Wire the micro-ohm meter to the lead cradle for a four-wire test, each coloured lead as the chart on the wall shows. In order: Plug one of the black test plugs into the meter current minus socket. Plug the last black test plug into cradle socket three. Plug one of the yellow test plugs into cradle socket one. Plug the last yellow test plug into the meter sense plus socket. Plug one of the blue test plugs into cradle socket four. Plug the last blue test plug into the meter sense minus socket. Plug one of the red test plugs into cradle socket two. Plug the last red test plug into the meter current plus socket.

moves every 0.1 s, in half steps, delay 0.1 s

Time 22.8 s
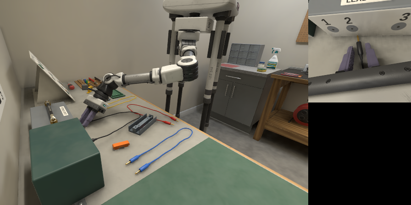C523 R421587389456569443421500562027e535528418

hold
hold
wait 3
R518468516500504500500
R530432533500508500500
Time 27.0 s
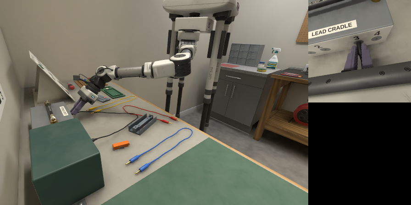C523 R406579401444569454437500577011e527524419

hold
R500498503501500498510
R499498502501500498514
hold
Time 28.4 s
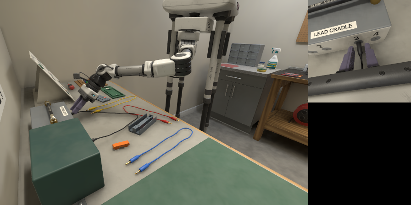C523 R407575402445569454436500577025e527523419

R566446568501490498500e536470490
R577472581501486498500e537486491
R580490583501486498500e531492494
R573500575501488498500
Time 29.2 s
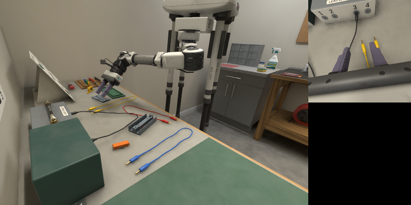C523 R430565426452570448427500568046e539517416

hold
hold
R496536499500498500481
R489572494500494500500
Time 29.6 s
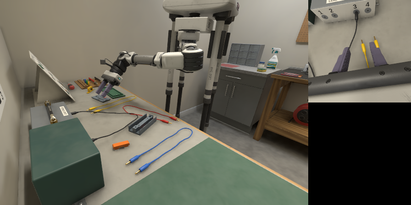C523 R430565426452570448427500568046e538517416

R481594488501492498500
R478586483500492500500
R481568482
R486548489e487520507
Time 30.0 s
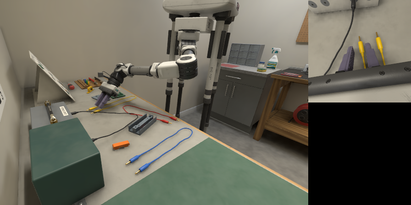C523 R427583424455571445423500564027e534526418

R492524494
hold
hold
R500504500501500498492
hold
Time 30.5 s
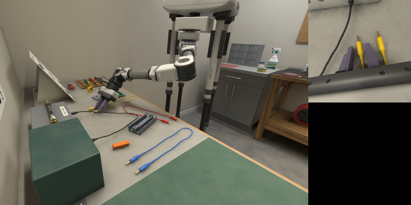C523 R425587422455570445423500564027e533528418

hold
hold
R500502497500500500500
hold
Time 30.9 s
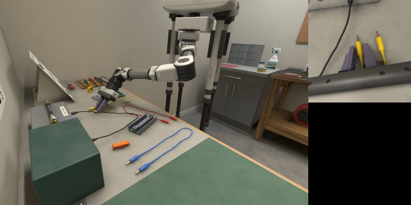C523 R425587423455571446423500564019e532528418

R500502497500500500482
hold
hold
hold
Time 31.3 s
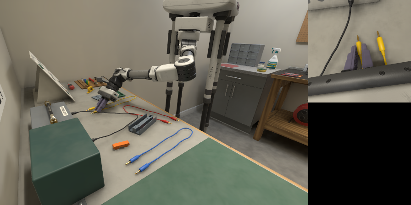C523 R425587422455571446423500564011e533528418

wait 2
R525480530
R546454551500504500500
R541416529500508500500
R520396478500510500500
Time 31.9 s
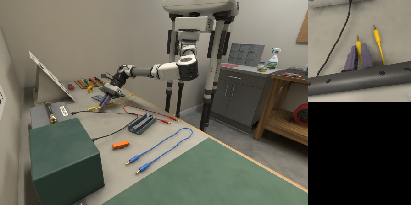C523 R431581429454570446424500565011e535527418

R506412421500510500500e557438486
R503446386500512500500e563450491
R504476366500514500500
R505494364500514500500
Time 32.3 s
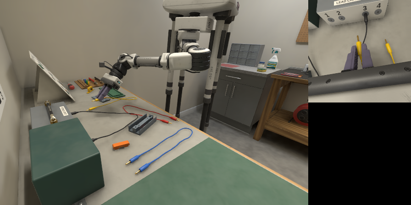C523 R432566412450571450430500571011e546516415

R510518368499514502500
R514538379499512502500
R510560409
R498566445500504500500e496528502
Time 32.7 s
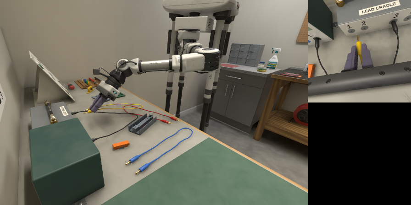C523 R435571387445570455436500577011e555516415

R491548475
R492520491
hold
hold
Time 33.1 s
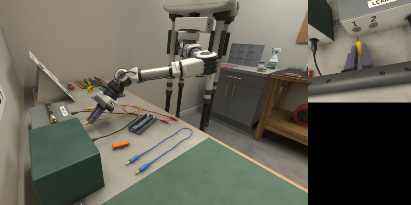C523 R433578382445570455437500578011e554520415

hold
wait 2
R492504494
R484506488500498500500
R483506486
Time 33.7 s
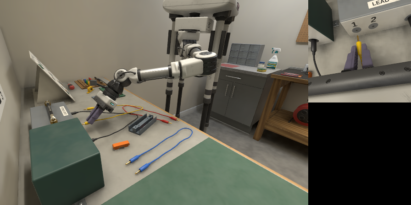C523 R432579381445571455437500578011e553520415

R486502489
R487500490
R487498490
R491500493
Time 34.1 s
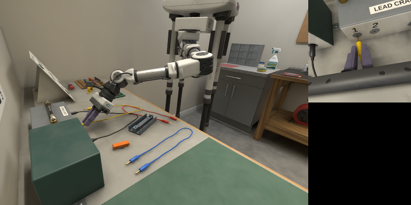C523 R430579379445571455436500577011e550521415

hold
hold
hold
R491500493
R481500485499500502500
